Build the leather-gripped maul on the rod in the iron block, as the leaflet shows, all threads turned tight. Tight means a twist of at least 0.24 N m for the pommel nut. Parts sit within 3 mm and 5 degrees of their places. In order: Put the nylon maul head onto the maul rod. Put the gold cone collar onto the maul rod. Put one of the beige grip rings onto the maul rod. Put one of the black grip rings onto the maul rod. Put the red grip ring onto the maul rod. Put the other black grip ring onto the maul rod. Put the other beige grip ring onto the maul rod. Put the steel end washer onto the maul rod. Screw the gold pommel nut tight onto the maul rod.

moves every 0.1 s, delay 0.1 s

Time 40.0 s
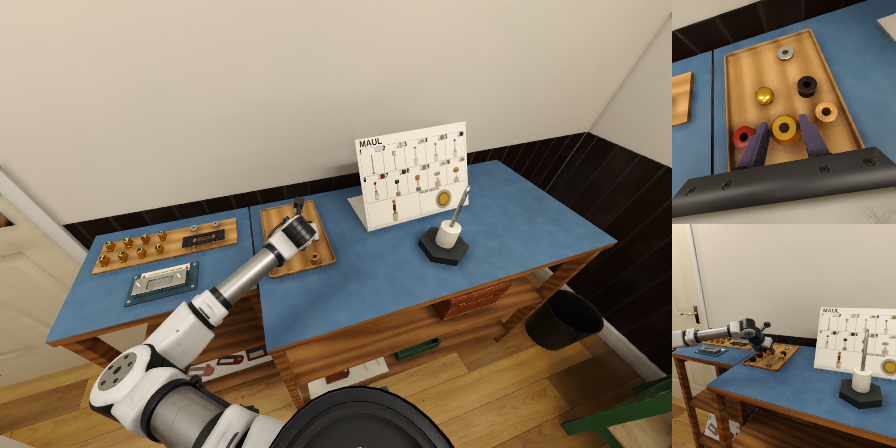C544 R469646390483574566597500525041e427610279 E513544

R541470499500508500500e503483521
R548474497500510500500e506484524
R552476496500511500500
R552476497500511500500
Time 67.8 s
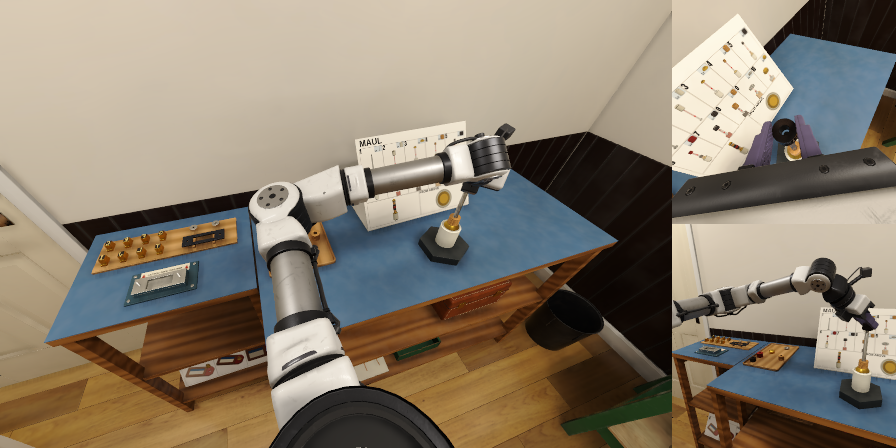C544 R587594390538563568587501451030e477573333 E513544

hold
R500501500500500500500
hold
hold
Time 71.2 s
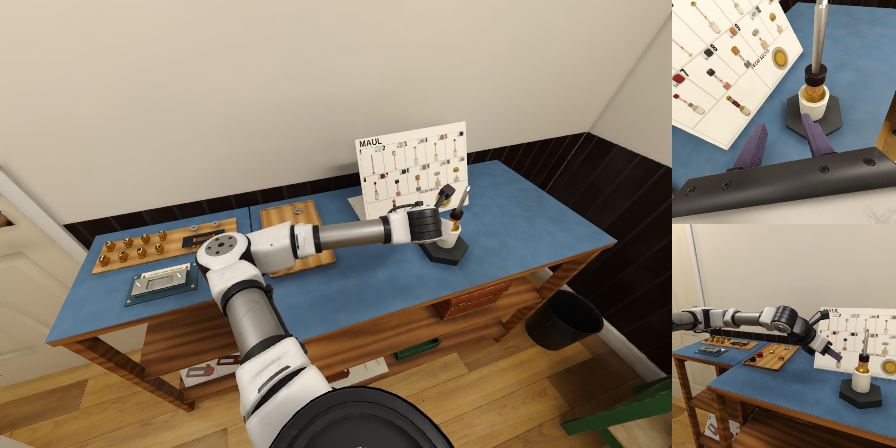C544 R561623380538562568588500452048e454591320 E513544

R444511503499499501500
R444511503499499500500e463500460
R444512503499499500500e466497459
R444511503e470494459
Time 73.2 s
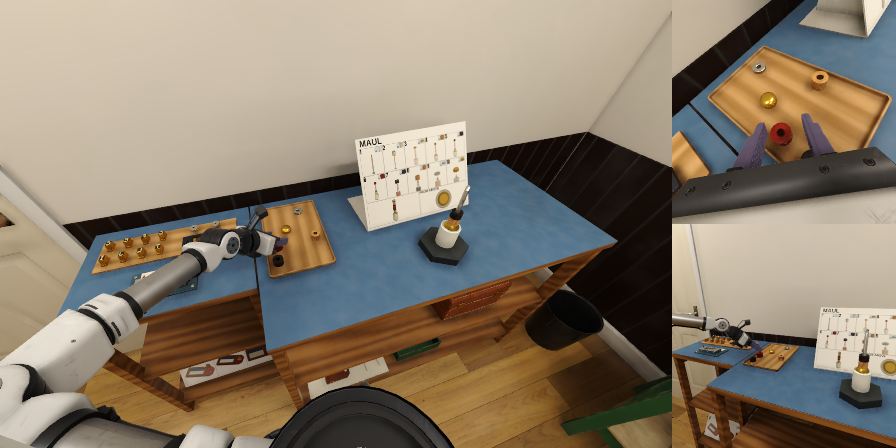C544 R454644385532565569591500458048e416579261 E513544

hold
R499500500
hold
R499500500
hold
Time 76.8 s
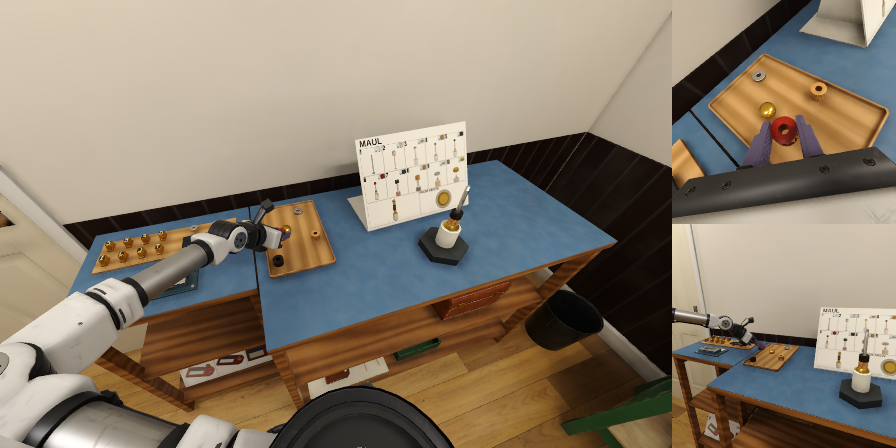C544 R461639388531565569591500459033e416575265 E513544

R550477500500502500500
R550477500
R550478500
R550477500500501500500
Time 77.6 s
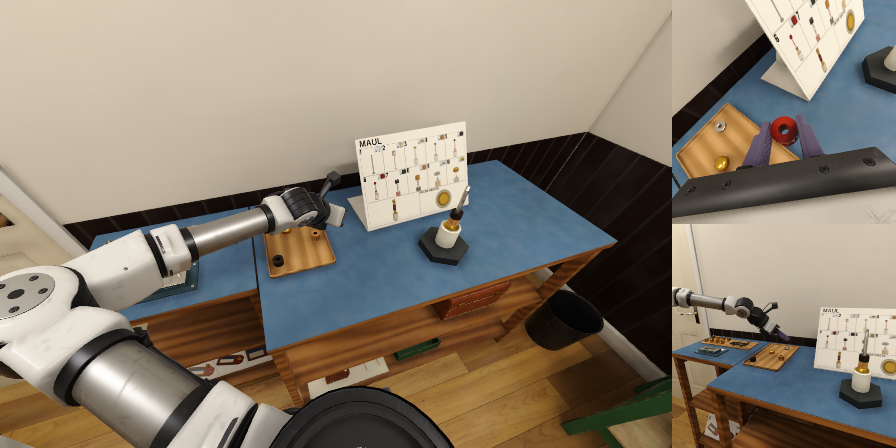C544 R503619388534565568590500456033e423564282 E513544

R550477501e518491531
R550477500e520488531
R550477500501501500500e523488531
R550477500e525489531
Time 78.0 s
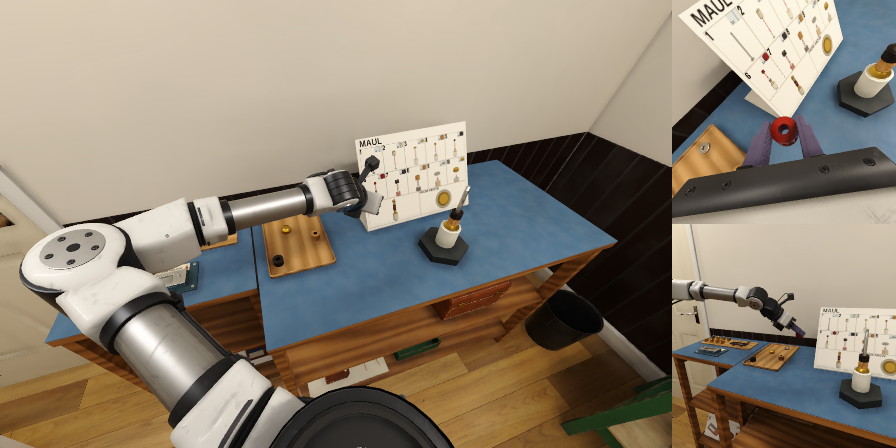C544 R524610388535565567589500454033e430561295 E513544

R550477500500502500500e529487531
R550478500e531486530
R549478500e533485528
R550478500500501500500
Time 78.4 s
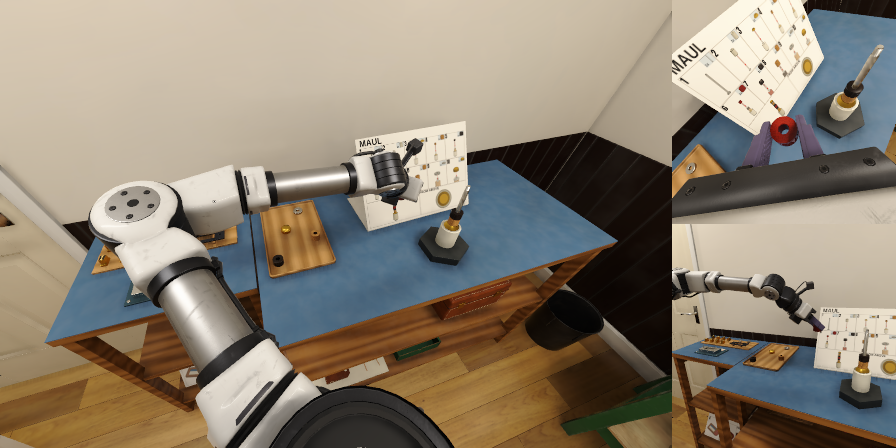C544 R546600389536565567588500452033e442556308 E513544

R550477500
R550478500500502500500
R549482500
R547487500
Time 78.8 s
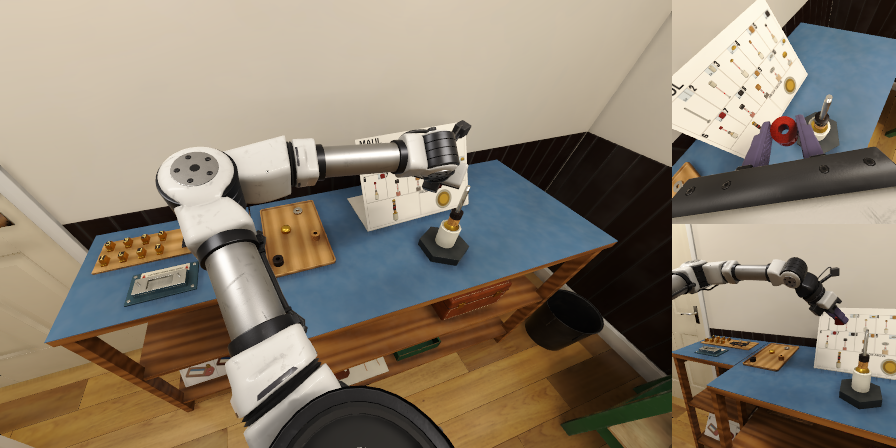C544 R567591389537565566587500451033e458550319 E513544

R541495500
R534501500
R525505500
R517507500
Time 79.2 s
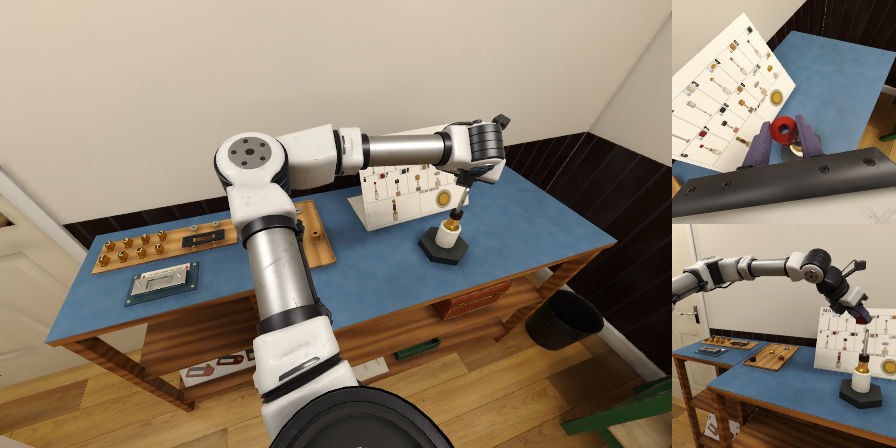C544 R583589389537565566587500450033e473549327 E513544

R509507501
R503505500
R500503500e499498499
R499502500
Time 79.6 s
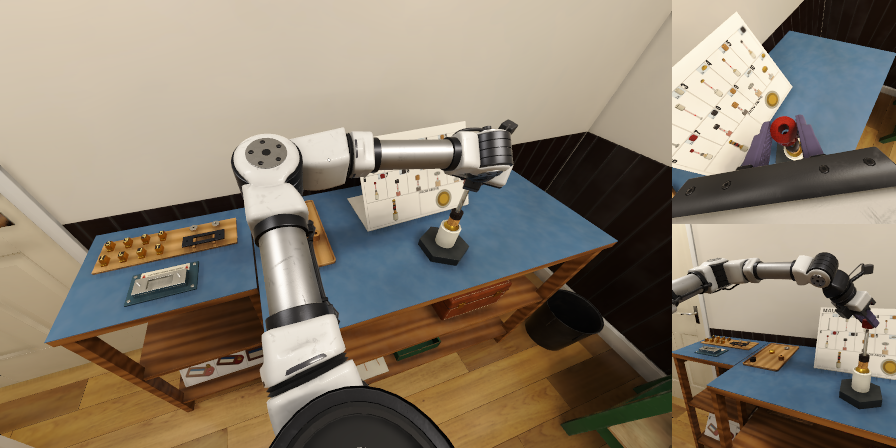C544 R587592389537565566587500450033e477550329 E513544

hold
hold
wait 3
R500502500
R500504500
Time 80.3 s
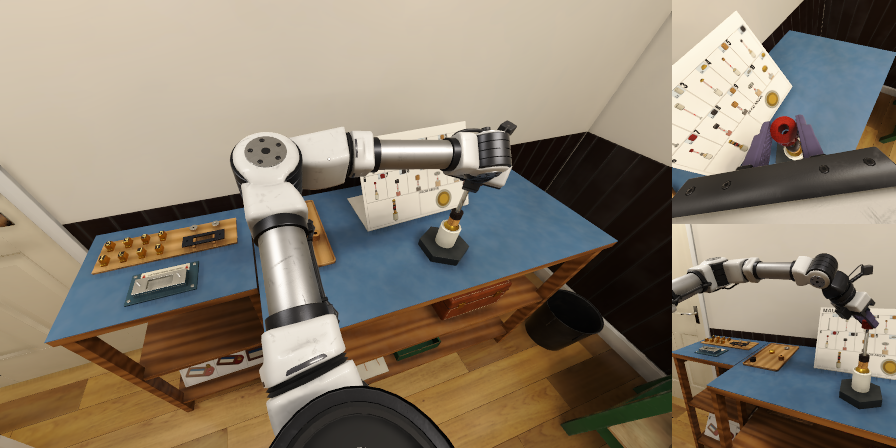C544 R586592389537565566587500450033e477549328 E513544

R500505500
R501506500
R501505500
R500503500
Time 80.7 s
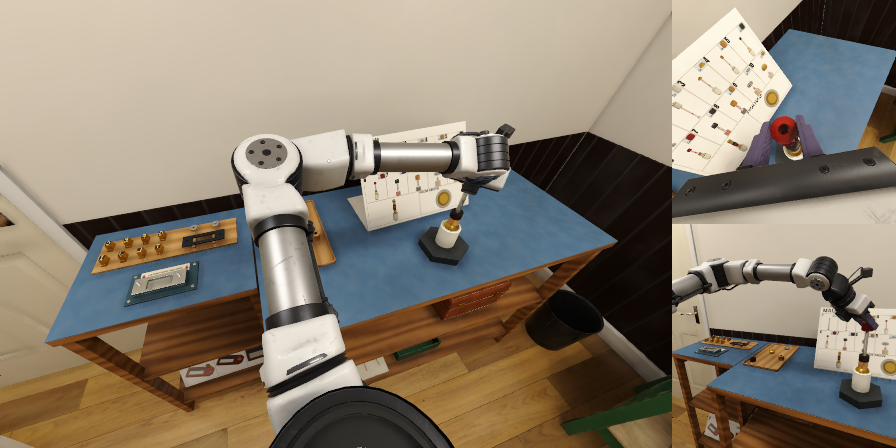C544 R587594389537565566587500450033e477550329 E513544

hold
hold
hold
R500509500
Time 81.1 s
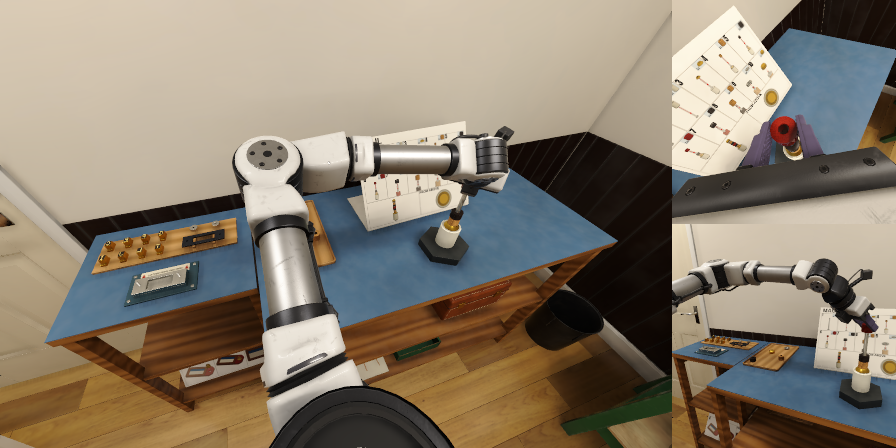C544 R587595389537565566587500450033e477551329 E513544

R500521500
R500530501
R500534501
R500532500
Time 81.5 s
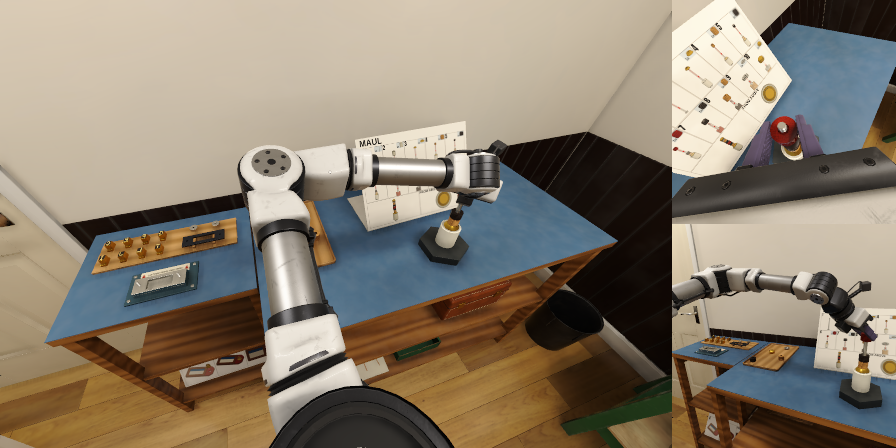C544 R586604390537565566587500450033e477555330 E513544

R501526500
R500519500
R500512500
R500506499
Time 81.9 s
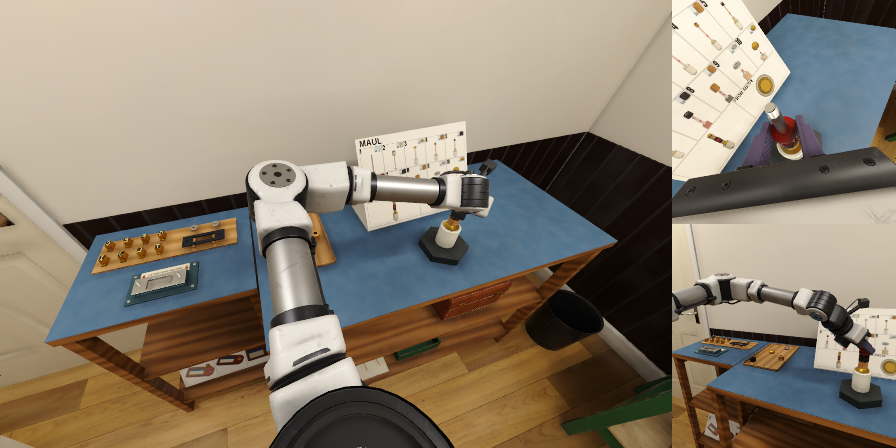C544 R586615390537565566587500450033e478562332 E513544

hold
R500501500
R500501500500500500500
R500501500
hold
R500501500500500500514
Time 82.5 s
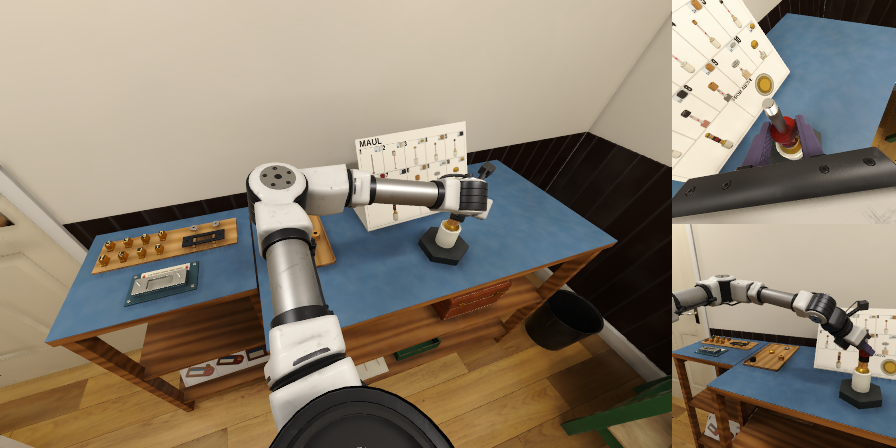C544 R587615390538565566587500450033e477563332 E513544

hold
hold
hold
hold
hold
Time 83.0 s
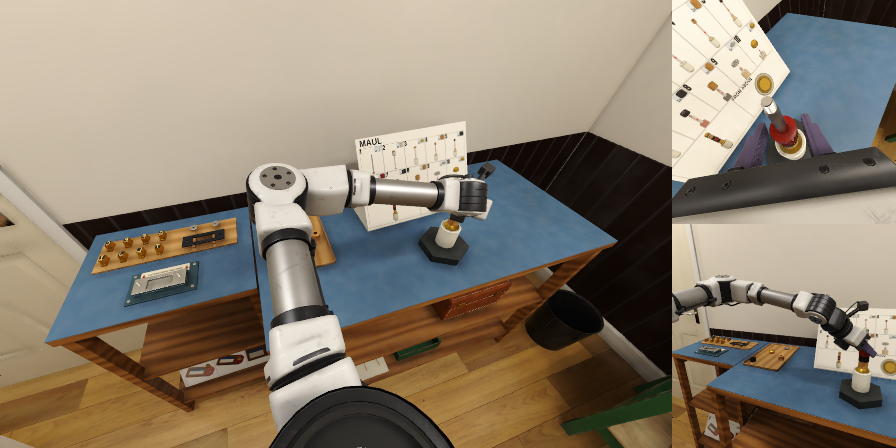C544 R587616390538565566587500450047e477563332 E513544

R493498489
R485497478
R471499474500497500500
R461503476500494500500e469496486
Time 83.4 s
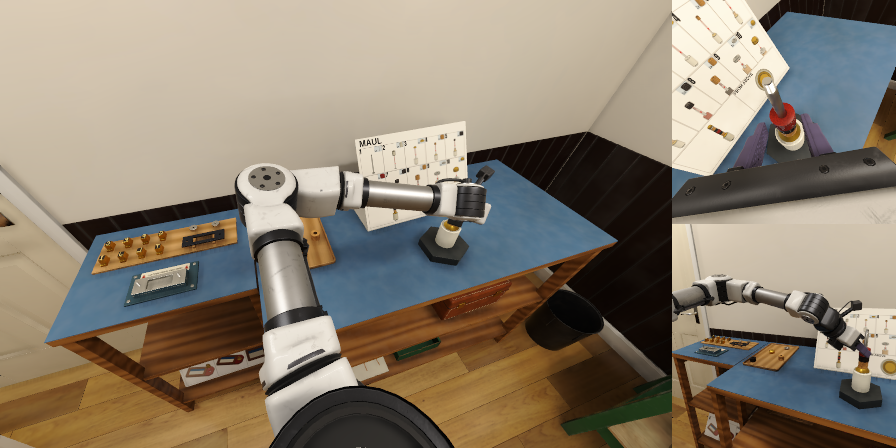C544 R582615384538565566587500451047e474563331 E513544

R452508485500492500500e466498483
R447512493499490500500e464501481
R444514497499488500500e466505480
R444514497499488501500e465505478
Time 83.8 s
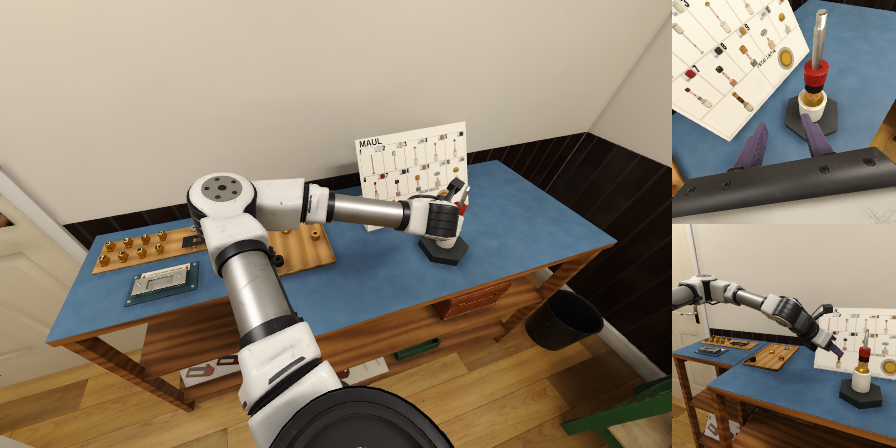C544 R562619378529565570593500462047e459562324 E513544

R445514497499489501500e466505476
R445513497500488500500e469504475
R445514497500488500500e471506474
R445514497500488500500e471505472
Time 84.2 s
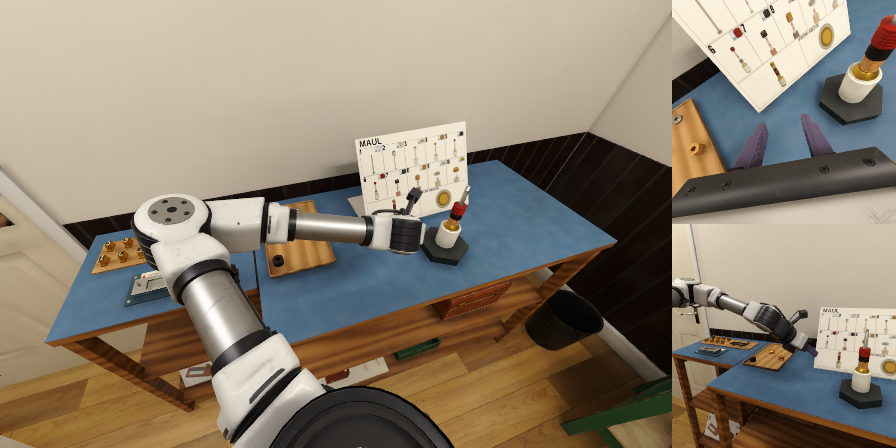C544 R538624376517565574598499478047e445564314 E513544

R445514497499488500500
R445513497499489501500
R445513497499489501500e477504469
R445513496500488500500e477503467
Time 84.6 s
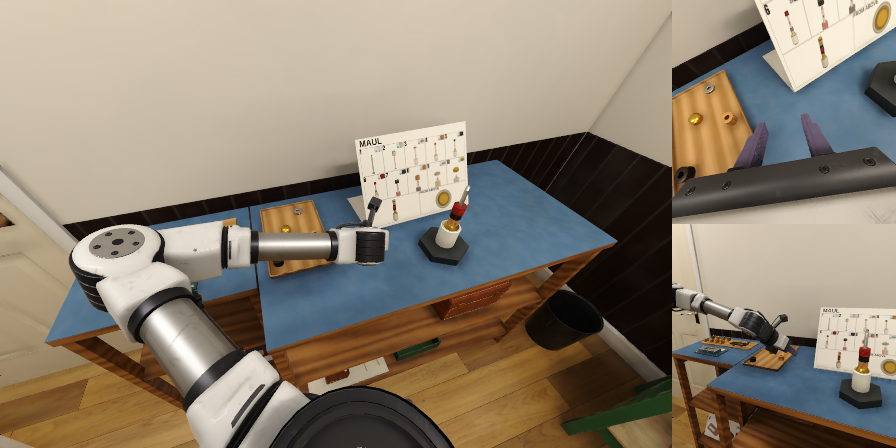C544 R515630375504566575600500495047e433567301 E513544

R445513496500488500500e481504468
R445513496500488500500e483504468
R445514496500488500500e484504468
R445513497500489500500
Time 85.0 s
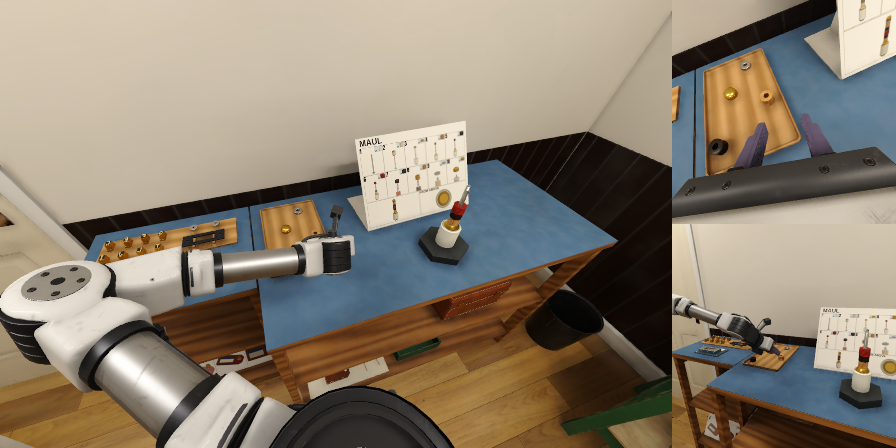C544 R492635373491566574599499512047e424568287 E513544

R447513496499489501500
R449512496499489501500e491502475
R455511496500490500500e493500478
R461509497500492500500e494503480
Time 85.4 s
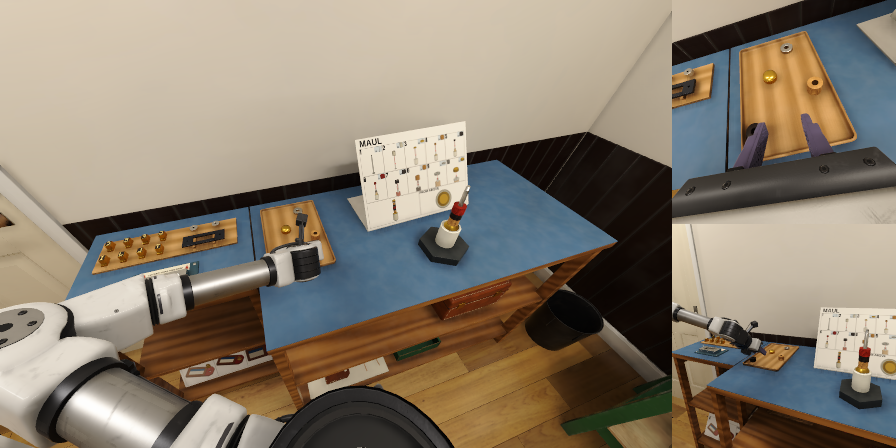C544 R470641371479567572596500528047e419571274 E513544

R469507498500494500500e496503485
R476505498500495500500
R485503499500497500500
R492502499499498500500
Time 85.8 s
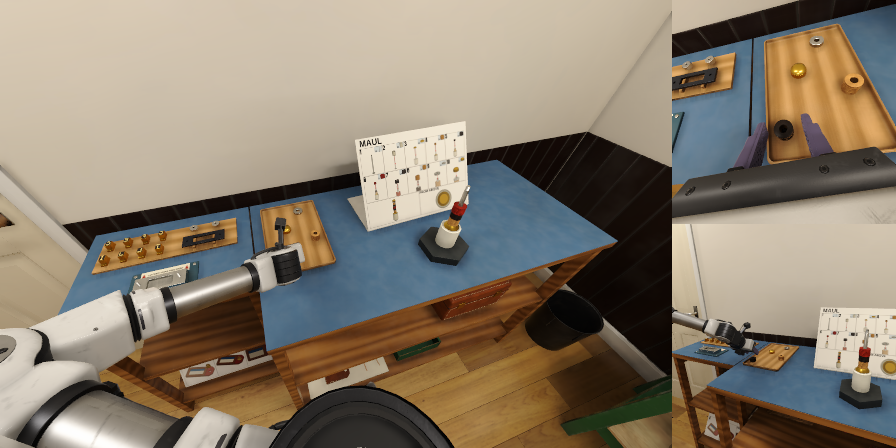C544 R458644370473567570593500536047e417571267 E513544

R497501500
R499501500
hold
R500500500
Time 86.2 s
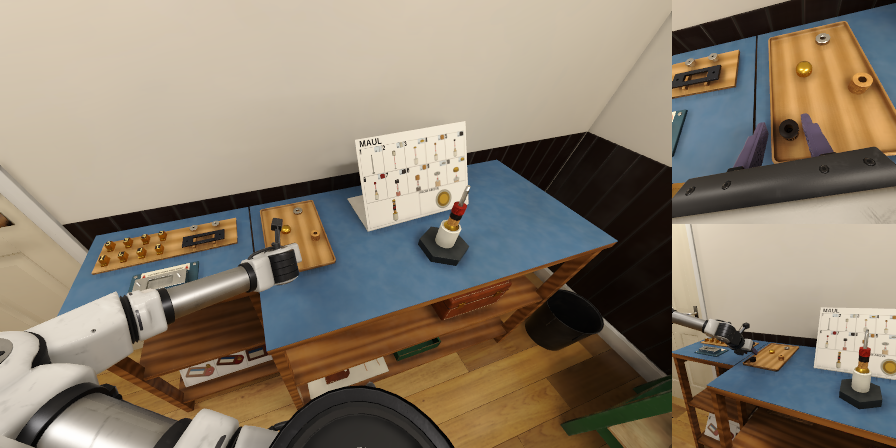C544 R456644370473567569593500537047e417571266 E513544

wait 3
R499507505501499500500
R499514509
R499516508
R499514504
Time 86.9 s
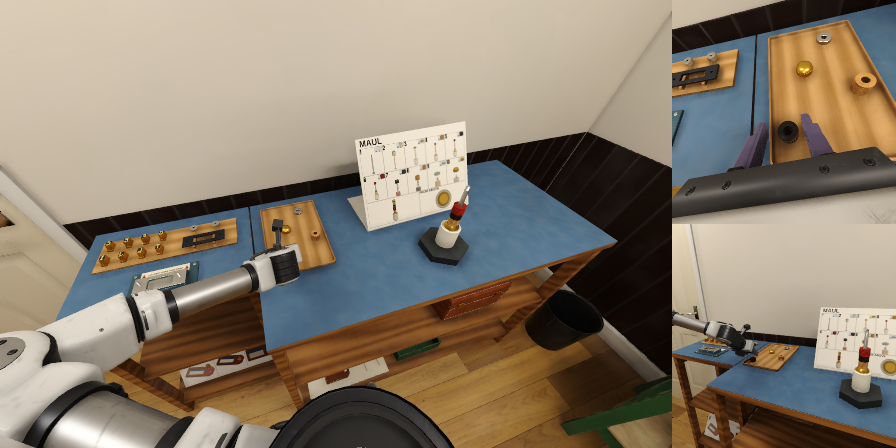C544 R456647372472567569593500537047e417574268 E513544

R500510502
R500506501
R500503500
hold
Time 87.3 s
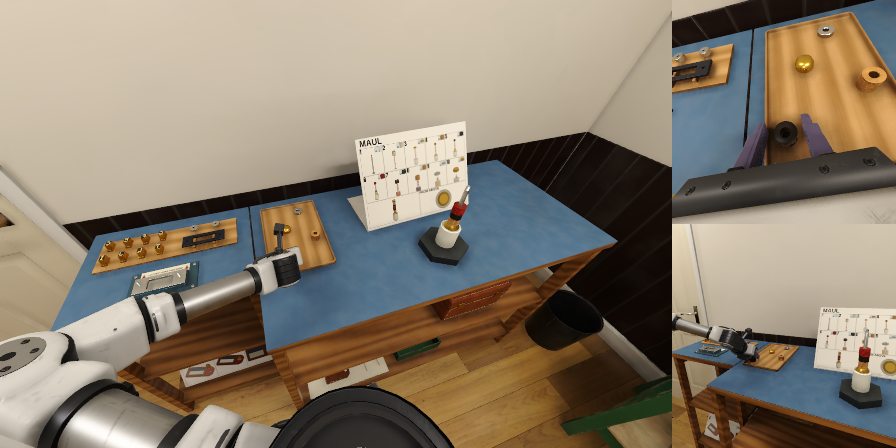C544 R456651373472567569593500537047e417578269 E513544

hold
R500500500500500500460
R500500500500500500460
R500500500500500500460
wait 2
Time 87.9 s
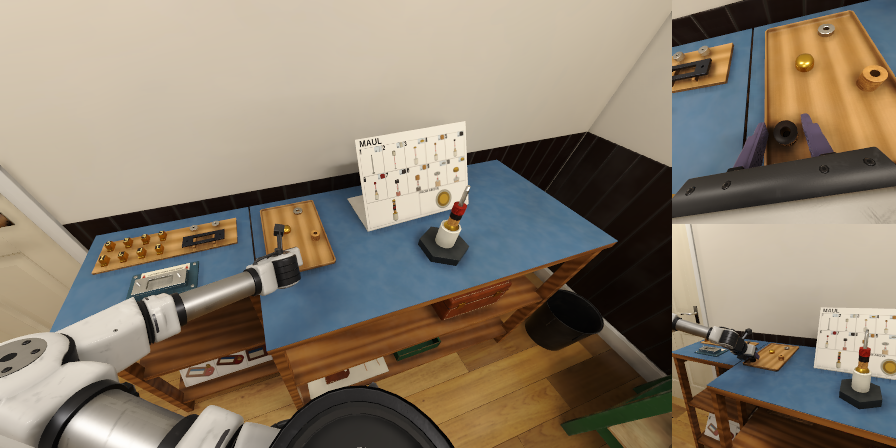C544 R456652373472567569593500537045e417578269 E513544

R500500500500500500462
hold
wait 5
R501486500e500486500
R503472500500501500500e501474500
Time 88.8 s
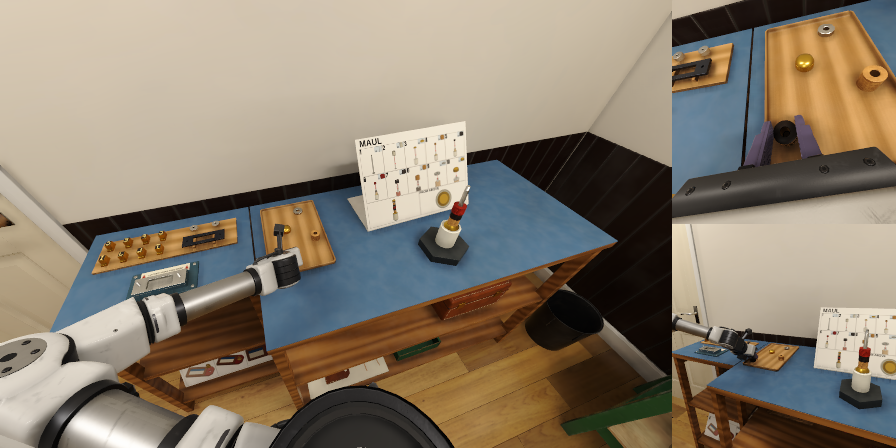C544 R456652373472567569593500537030e417578269 E513544

R515464502500503500500
R529465504500506500500
R542470506500509501500
R549474507500511500500e510482523
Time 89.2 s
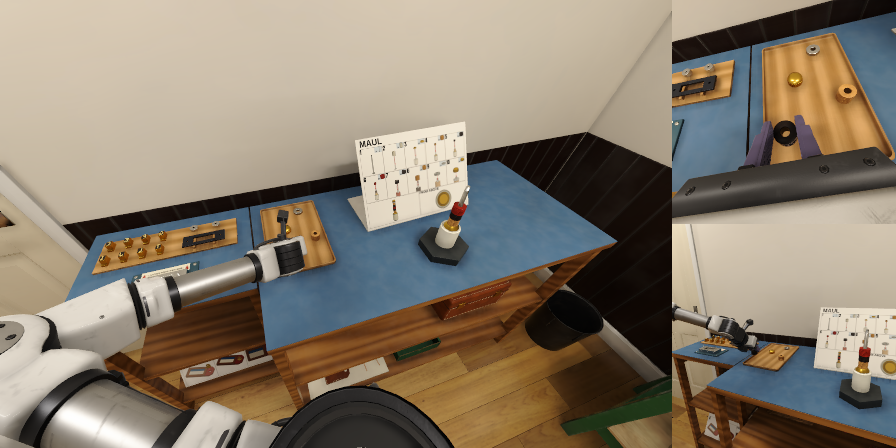C544 R462639374475567570594500533030e418569271 E513544

R553475507500512500500e512482526
R554475507500513500500e513485526
R554476507500512500500e514487527
R553476507500512500500e516485527
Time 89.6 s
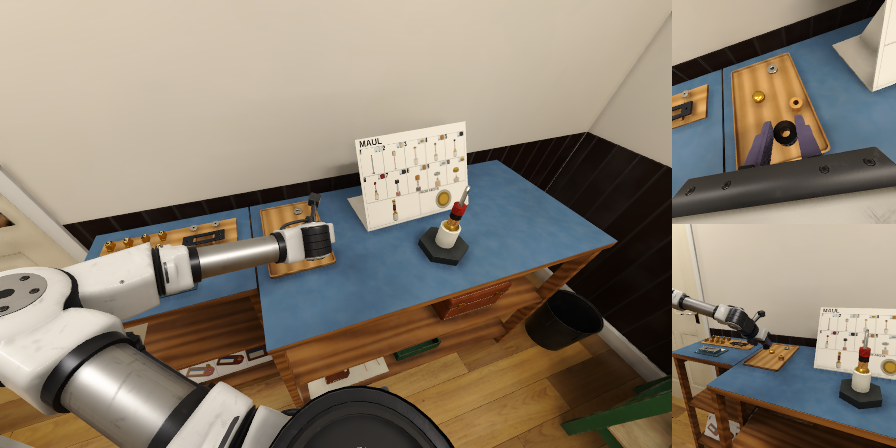C544 R481629376485566573598500519030e423562281 E513544

R554476506500512500500e518484527
R554476506500512499500e519485526
R553476507500512500500e521486526
R553476507500512500500e522487526
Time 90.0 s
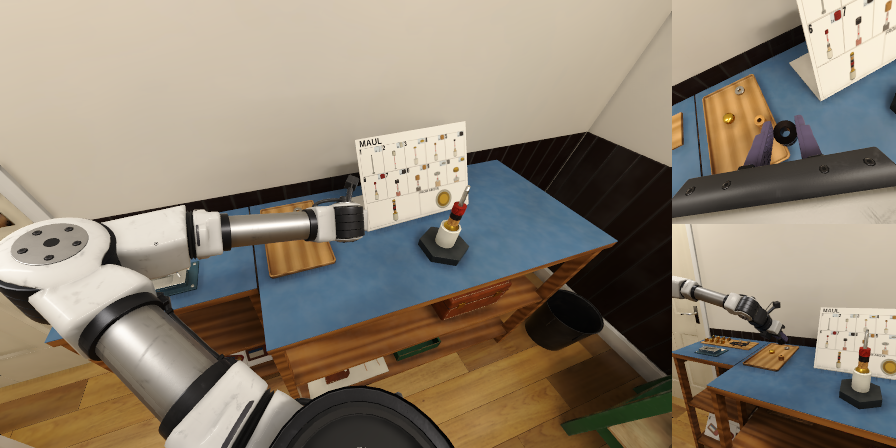C544 R503619379498567575600500502030e430555293 E513544

R554476506500512500500e523487525
R553475506500512500500e525487524
R553476506500512499500e523500525
R553476506500512499500e523509527
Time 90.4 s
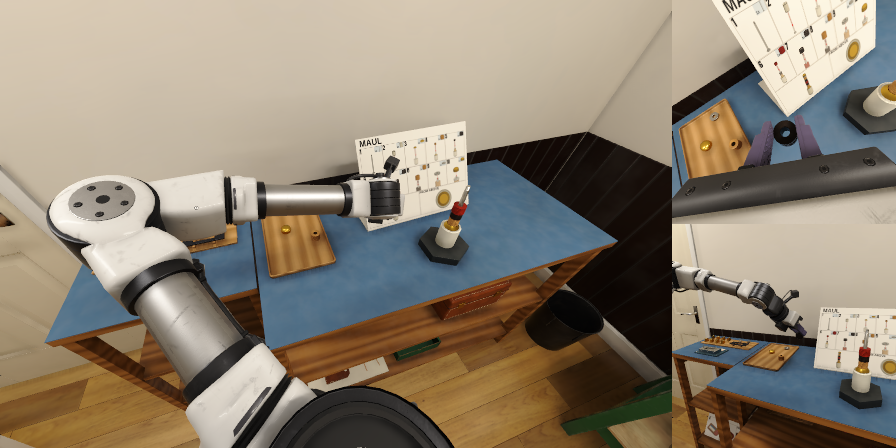C544 R529607383513567573598501483030e441549304 E513544

R553476506500512500500e526505526
R553476506500512500500e530495523
R553475505500512500500
R553476505500512499500
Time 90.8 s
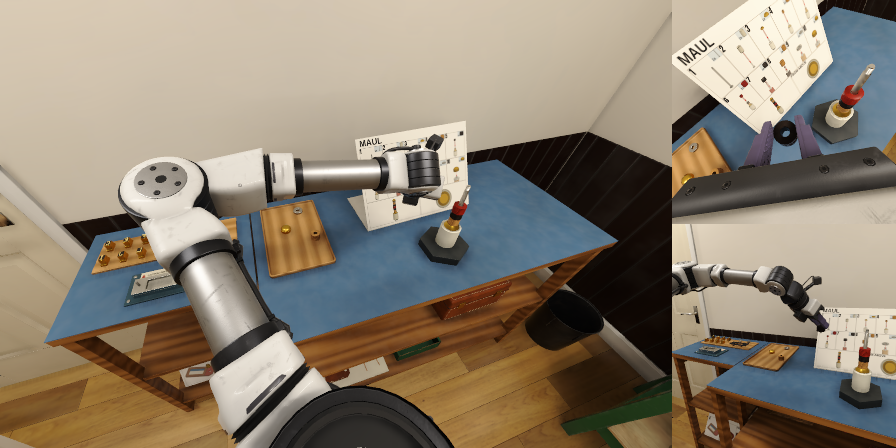C544 R551597385525567570594500466030e452550315 E513544

R552480505500511499500
R551485506500508500500
R545492505500505500500
R538499504
